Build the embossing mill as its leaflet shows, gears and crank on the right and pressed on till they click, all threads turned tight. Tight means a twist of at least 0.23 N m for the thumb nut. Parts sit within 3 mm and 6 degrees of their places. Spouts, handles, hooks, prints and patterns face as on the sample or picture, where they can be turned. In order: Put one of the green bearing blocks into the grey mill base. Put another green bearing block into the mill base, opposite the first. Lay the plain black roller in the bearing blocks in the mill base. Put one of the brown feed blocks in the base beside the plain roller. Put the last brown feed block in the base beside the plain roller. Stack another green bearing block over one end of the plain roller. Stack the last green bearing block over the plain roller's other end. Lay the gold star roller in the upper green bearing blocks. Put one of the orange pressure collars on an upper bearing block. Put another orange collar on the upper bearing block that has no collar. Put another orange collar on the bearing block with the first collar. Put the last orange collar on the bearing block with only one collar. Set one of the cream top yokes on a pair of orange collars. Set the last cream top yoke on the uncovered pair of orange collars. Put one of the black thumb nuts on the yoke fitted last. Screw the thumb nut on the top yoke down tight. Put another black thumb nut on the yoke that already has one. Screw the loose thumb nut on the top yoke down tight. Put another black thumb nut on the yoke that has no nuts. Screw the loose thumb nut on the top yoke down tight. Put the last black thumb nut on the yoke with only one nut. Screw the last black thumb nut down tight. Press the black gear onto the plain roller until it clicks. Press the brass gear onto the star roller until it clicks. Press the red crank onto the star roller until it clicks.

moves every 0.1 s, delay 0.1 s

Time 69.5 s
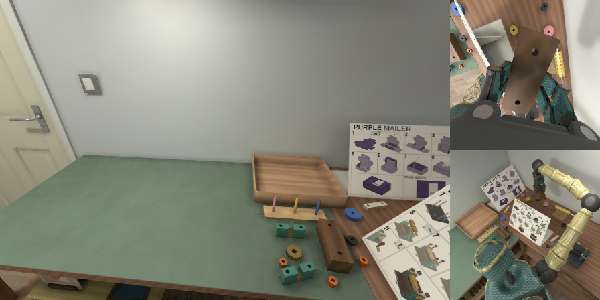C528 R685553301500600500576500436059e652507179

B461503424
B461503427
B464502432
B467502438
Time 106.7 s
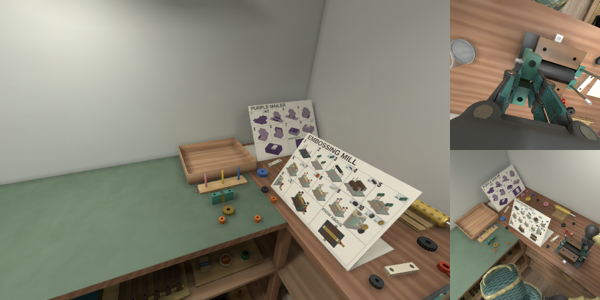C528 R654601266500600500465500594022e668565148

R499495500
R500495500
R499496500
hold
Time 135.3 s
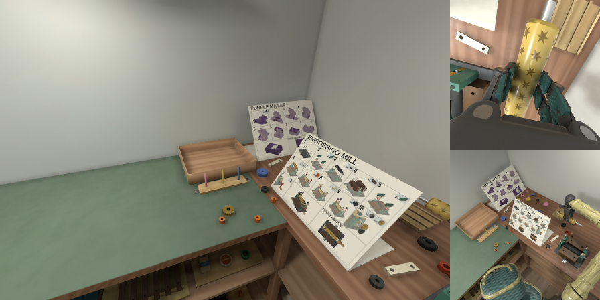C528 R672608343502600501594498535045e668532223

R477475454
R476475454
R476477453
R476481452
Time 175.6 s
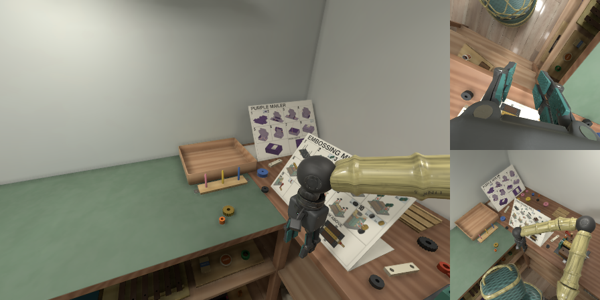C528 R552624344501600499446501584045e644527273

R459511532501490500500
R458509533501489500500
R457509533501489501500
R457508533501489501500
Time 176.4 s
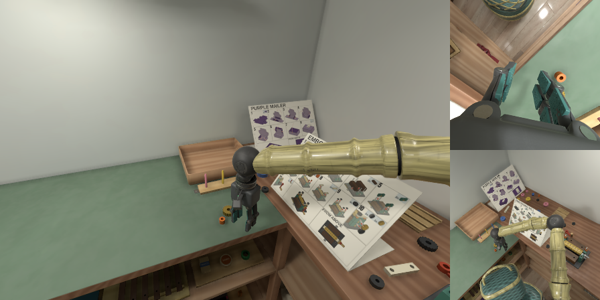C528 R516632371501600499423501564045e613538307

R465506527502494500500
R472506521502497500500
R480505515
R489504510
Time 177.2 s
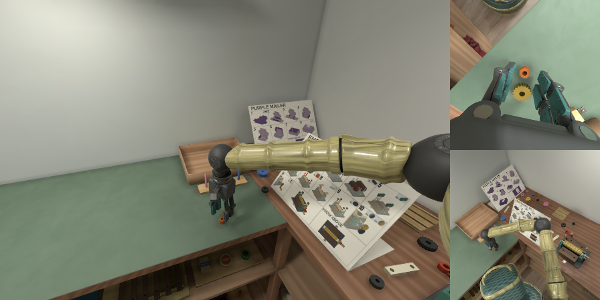C528 R499635383500600500419500558045e595545318

hold
hold
hold
R501500500
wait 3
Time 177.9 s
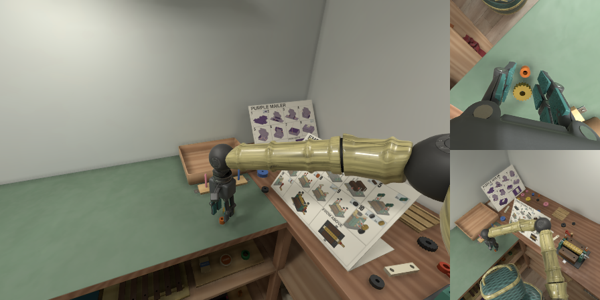C528 R500635383500600500419500559045e595545318

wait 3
R499504498
R499510498500499500500
R499515498
R499516499
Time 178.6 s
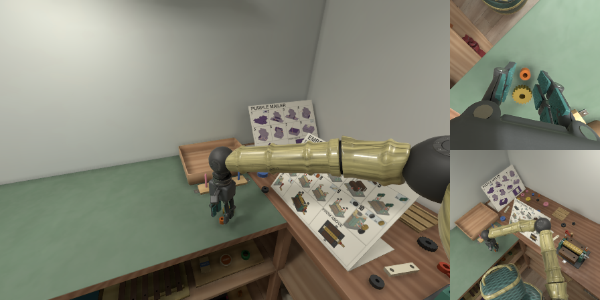C528 R499639382500600500418500558045e595547319

R500513499
R500509500
hold
R500501500
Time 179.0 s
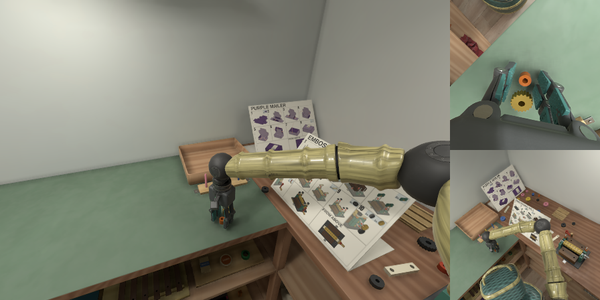C528 R499643382500600500418500558045e595549319

R500500500500500500466
hold
hold
hold
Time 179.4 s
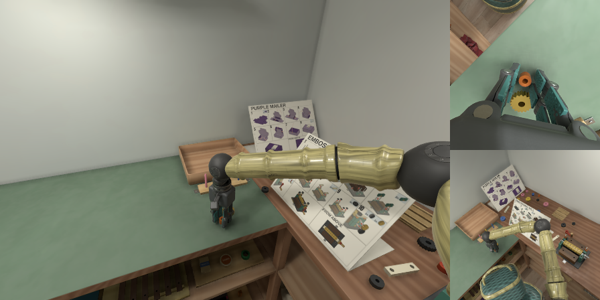C528 R499643382500600500418500558020e595549319

hold
hold
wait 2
R501496500
R502493499
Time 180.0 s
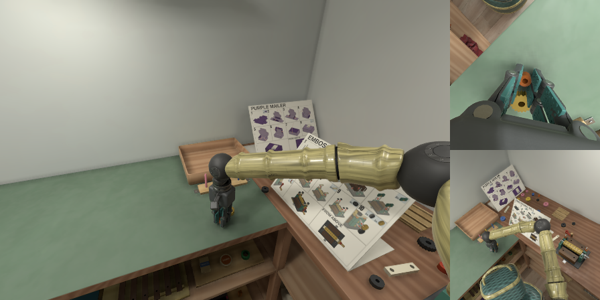C528 R499643382500600500418500558019e595549319

R508488495
R517486490
R528483485
R537482480
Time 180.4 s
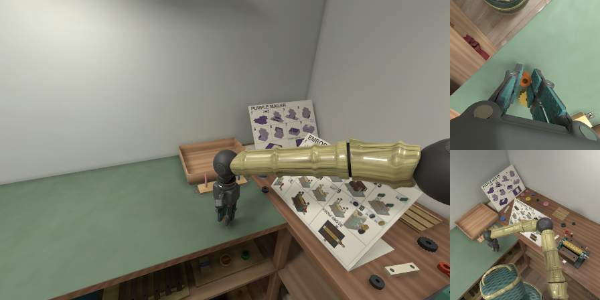C528 R504638379500600501418500558019e599546317

R543483477499501500500
R546483475
R546483474499501500500
R547484474
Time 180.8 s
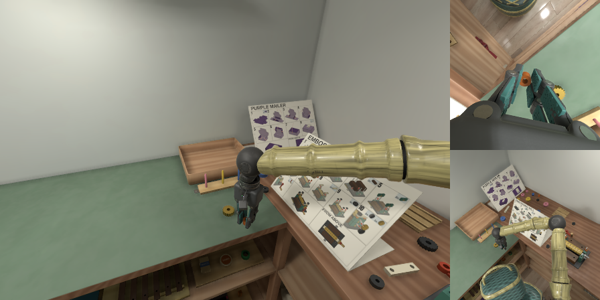C528 R525630368500600501419499559019e620539302

R548484474499501500500
R547484474
R547485474500501500500
R547485474
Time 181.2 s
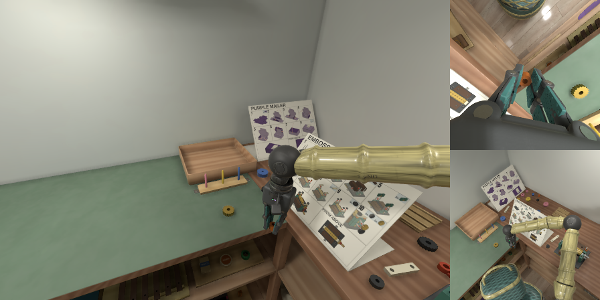C528 R545623357499600501420499560019e638535285

R548485474499501500500
R548485474
R548486474499501499500
R548486474
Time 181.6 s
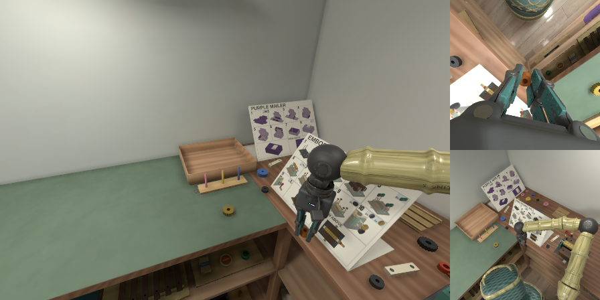C528 R563618347499600501421499561019e649533271

R548486474
R549486474499501500500
R548487474
R548487474499501499500
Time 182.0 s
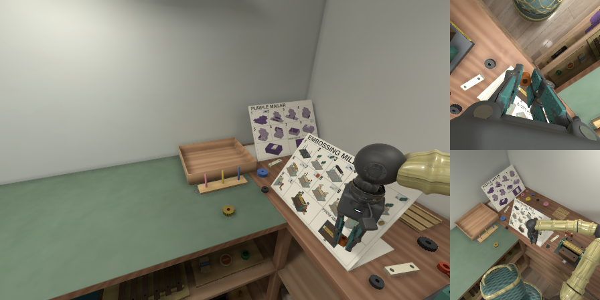C528 R584612336499600501421499562019e661533249

R548487475
R548487475499501499500
R548488474
R548488474
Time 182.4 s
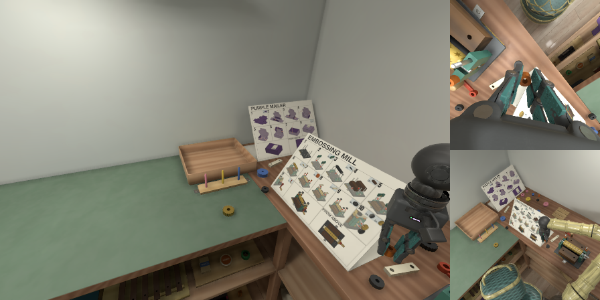C528 R605606325499600500422499563019e669536227

R546490475
R543491477499501499500
R536494480
R528496485
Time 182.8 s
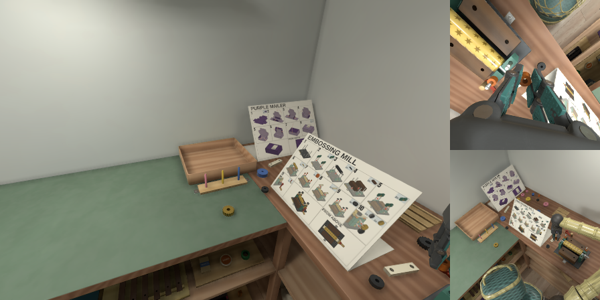C528 R625602313500600500423500564019e674541203

R518498491
R510500496
hold
R500500500500500500500
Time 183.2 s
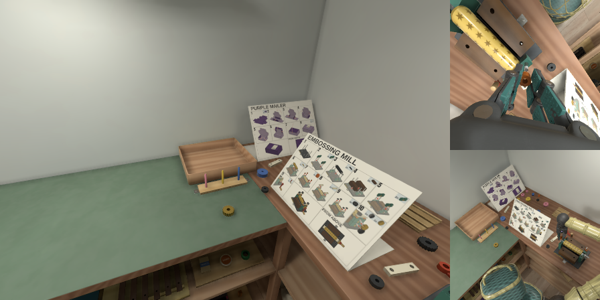C528 R631602310500600500423500564019e674543199

hold
hold
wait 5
R498500498
R497501497
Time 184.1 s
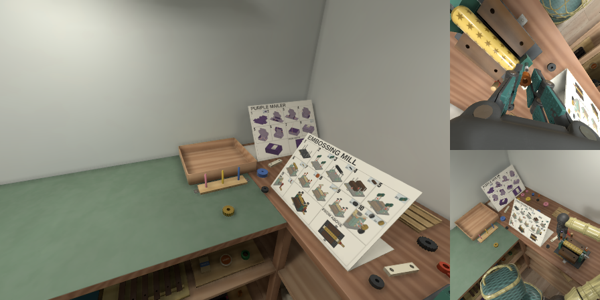C528 R631602310500600500423500564019e674543198

R496501496
R495501496e501504498
R496501496
R498503497
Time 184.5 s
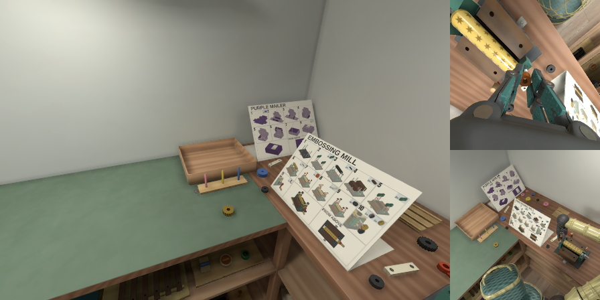C528 R629602309500600500423500563019e674543198

R499504499
R499505501
R499505502
R499505501500500499500
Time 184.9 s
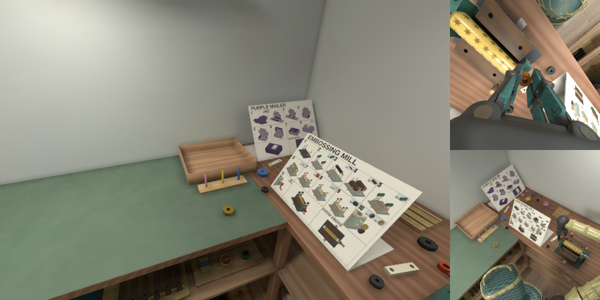C528 R629604308500600500423500564019e675544197

R499505501499500498500
R498505501499500497500
R497505501499500497500
R497505501499500497500
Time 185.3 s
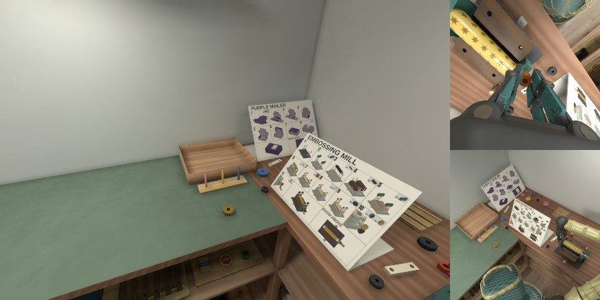C528 R628606309502600499423502564019e675544199

R498505501
R498506501
R498506500
R499504500501500502500
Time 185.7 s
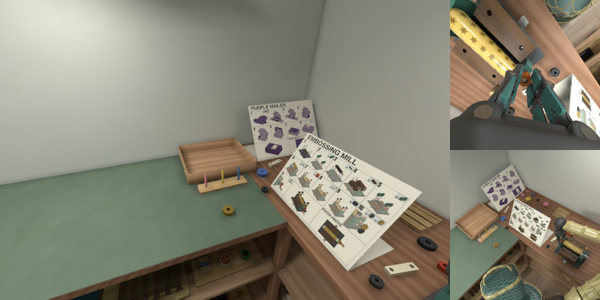C528 R628609309505600498423505564019e674544201

R500504500502500504500
R501504500502500504500
R501505500
R500505500500500501500
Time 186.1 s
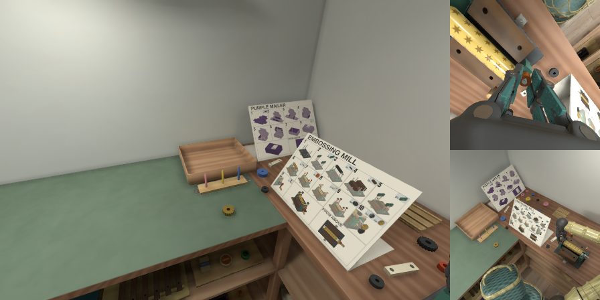C528 R629611308501600500423500564019e675546198

R499505500
R499506500
R500506500
R500506500
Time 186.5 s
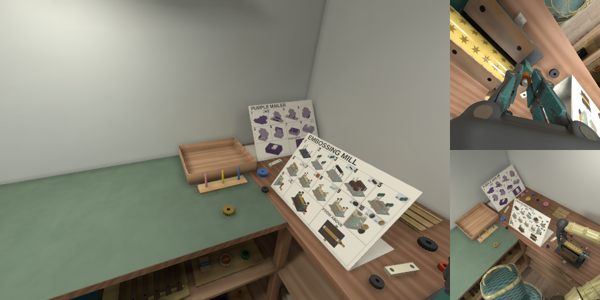C528 R629613308500600500423500564019e675547198

R499505500
R499506500
R500505500
hold
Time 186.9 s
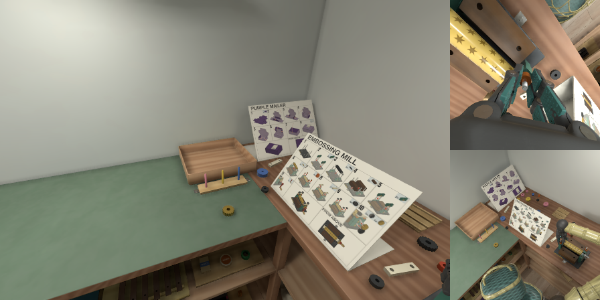C528 R629616308500600500423500564019e676548198

hold
R500500500
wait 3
R499500500500500500516
hold
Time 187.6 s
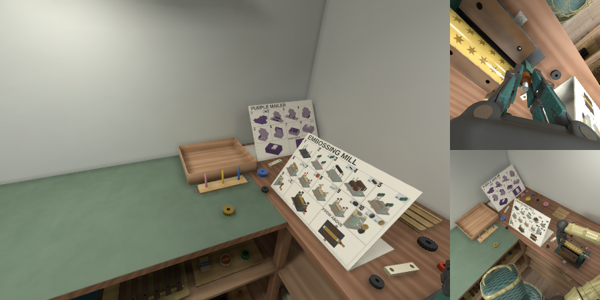C528 R629616308500600500423500564019e676548198

hold
hold
hold
R500497501
R500494501
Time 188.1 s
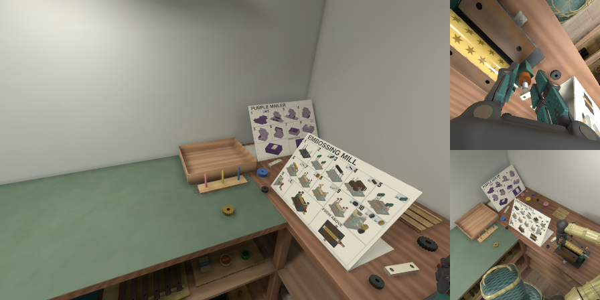C528 R629616308500600500423500564035e676548198

R499487500
R499480500
R502475501
R506475503500501500500
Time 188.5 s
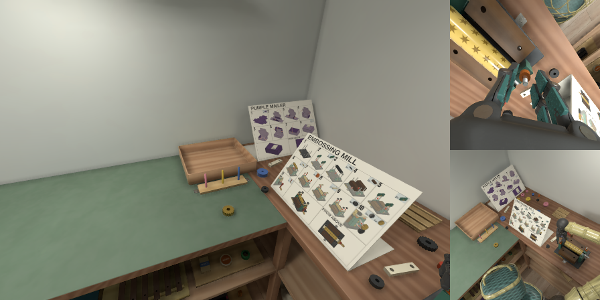C528 R629611308500600500423500564035e675546198

R515477507500504499500
R525480511500507498500
R535483514500509498500
R543486516500511497500
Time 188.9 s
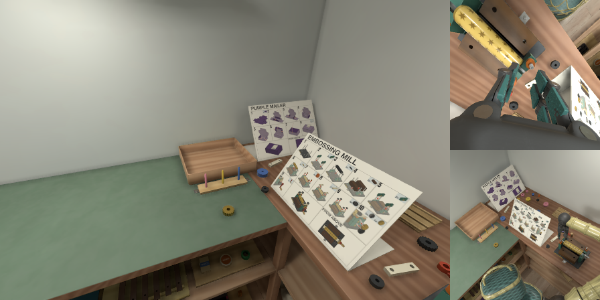C528 R635601311501600500427501568035e674543198

R548492516501513496500
R550498514501513496500
R549503512500512496500e502505505
R547506510500512496500
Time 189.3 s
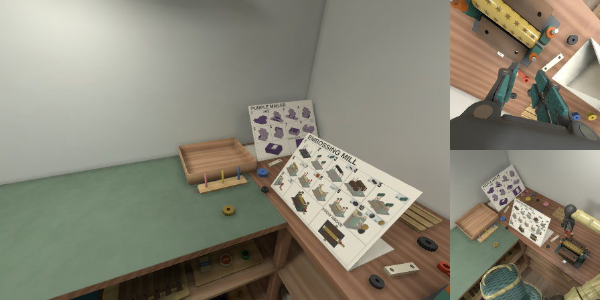C528 R658597318506600500442503581035e674542200

R541507509501510496500
R532505508501507496500
R522502506501504497500
R512501504
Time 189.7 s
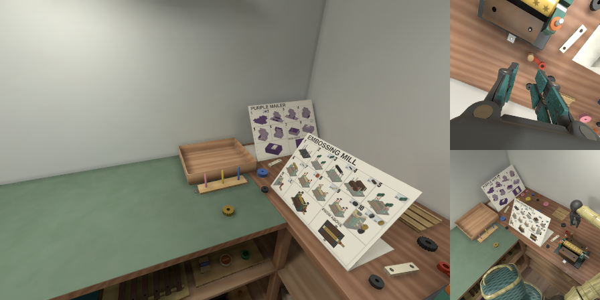C528 R673600321509600499452505588035e674543202

R506501501
hold
hold
hold
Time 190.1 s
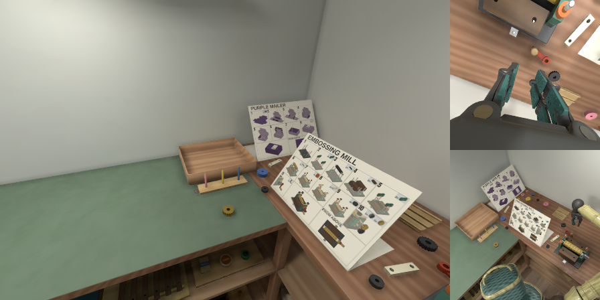C528 R677600322510599500453505588035e674543202

hold
hold
R499499501
R498499501
hold
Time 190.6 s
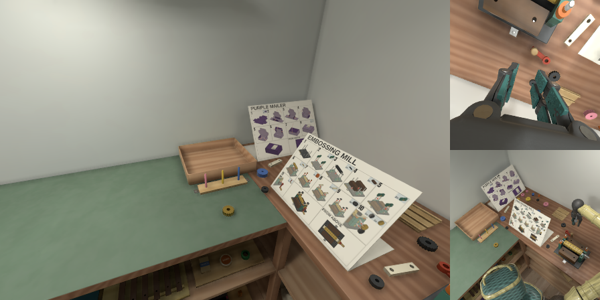C528 R677600322511599500453505588035e674543202

hold
hold
B501500501
B508500509
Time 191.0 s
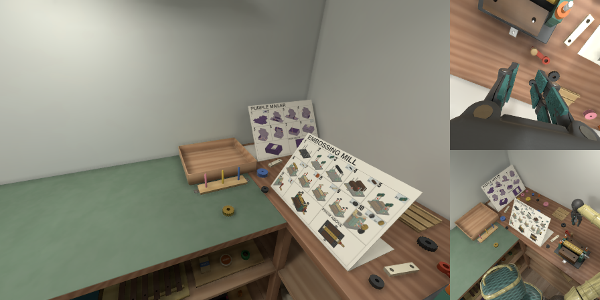C528 R676600322511599500453505588035e674543202

B520500522
B533501536
R500503506 B545502548
B553503557
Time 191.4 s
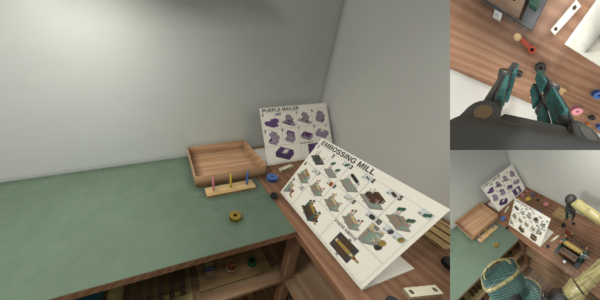C528 R676600322511599500453505588035e673544197

B558503562
B560503563
R499499501 B559503562
B555503559
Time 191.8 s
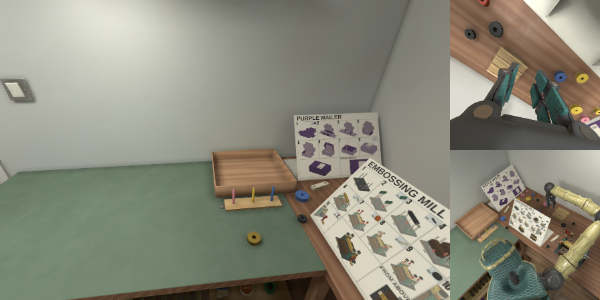C528 R676600323510599500453505588035e672543196

B546502550
B536502538
R498497496 B522501524
R498498496 B510501510
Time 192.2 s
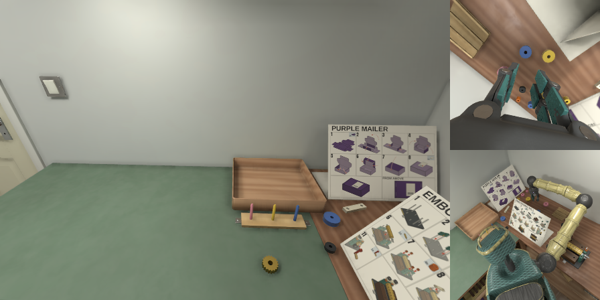C528 R676600323510599499453505588035e673543200

R499498495
hold
hold
hold
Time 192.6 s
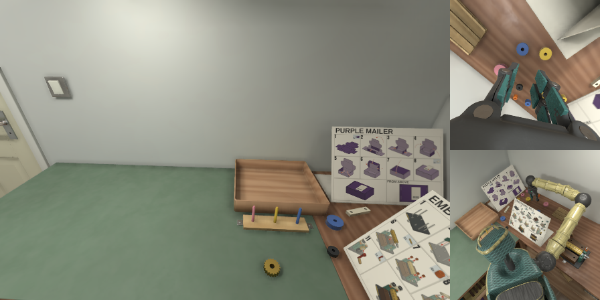C528 R676600322511599500453505588035e674543203

R500500500
hold
hold
hold
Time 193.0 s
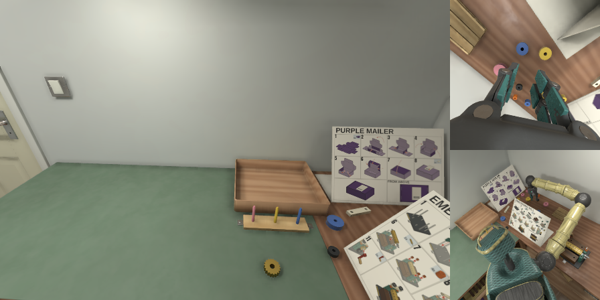C528 R677600322511599500453505588035e674543202

R502502502 B500500500
R506504504500501500500
R514509508500503499500
R521514512501506498500
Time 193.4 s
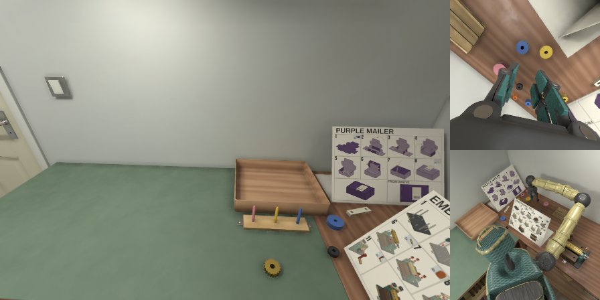C528 R679601323511599500454505589035e674544203

R528519515501508498500
R533523518501510497500
R536525519502512496500
R536525520502513496500
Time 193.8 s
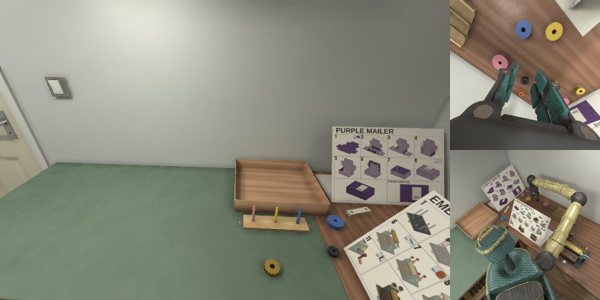C528 R692610330514599499467505594035e675545210

R536525520502513496500
R536526520502512496500
R537526520503512495500
R536525520503512495500
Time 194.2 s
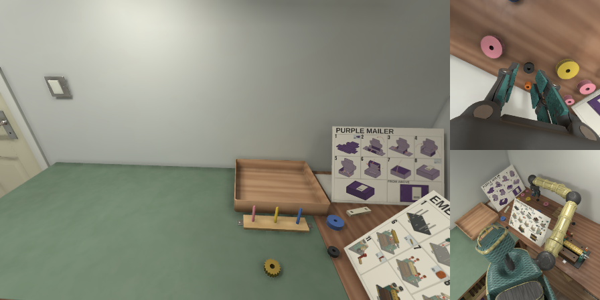C528 R707622338518598498485504599035e675549221

R534524519503512496500
R531523517503510496500
R524519513502507497500
R517515509502505498500
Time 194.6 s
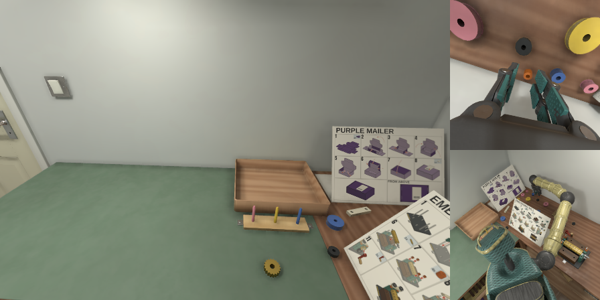C528 R722632346523597498501502600035e673554233

R511509506
R505505503
R501501502
hold
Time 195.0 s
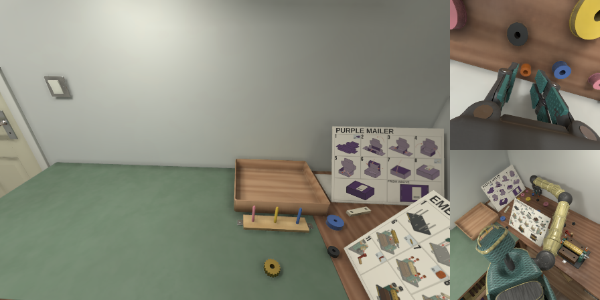C528 R726636348524597499504500600035e673558238

hold
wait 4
R499500500
R499502499
R499504499
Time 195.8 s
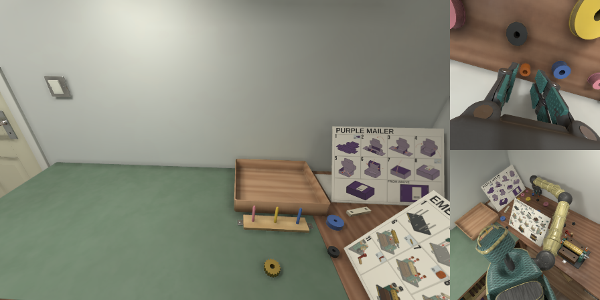C528 R726636348524597499504500600035e673558238

R499505499
R499505500
R499504500
R499504500
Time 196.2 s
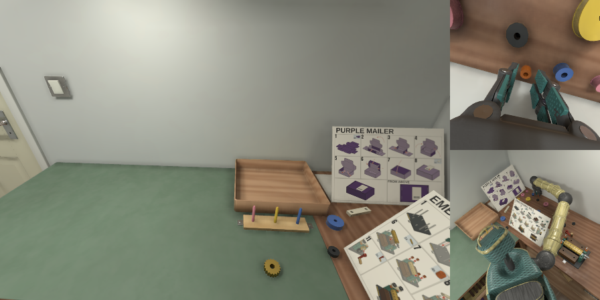C528 R726638348524597499504500600035e673558237

R499504500
R499505500
R499505500
R499504500
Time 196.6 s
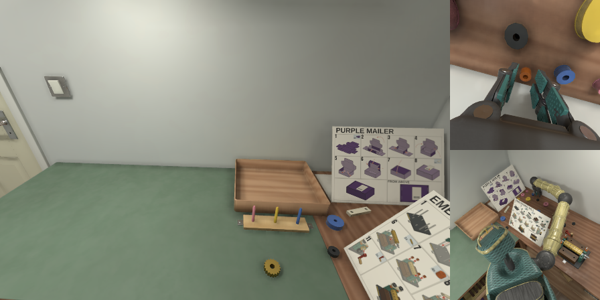C528 R726640348524597499504500600035e673559237

R499504500
R499504500e501505500
R500504500e501505500
R500502500e501504500
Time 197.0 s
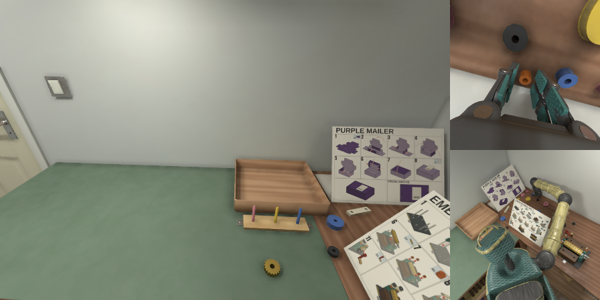C528 R726643348524597499504500600035e673561238

R499501500500500499500e500500499
R499500500
hold
hold
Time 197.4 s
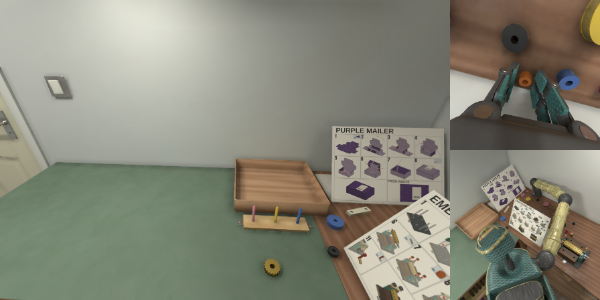C528 R726643348525597499504500600035e673561238

R499499500500500500475
hold
hold
hold
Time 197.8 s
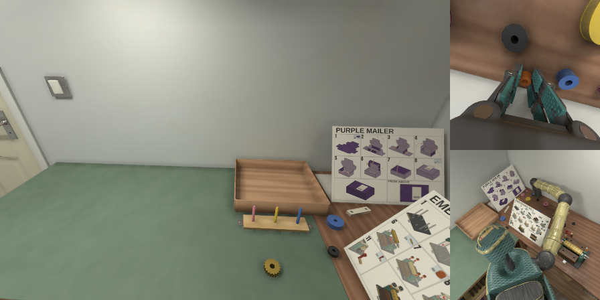C528 R726643348525597499504500600019e673561237

hold
hold
R499496500
R499492500
R496485499
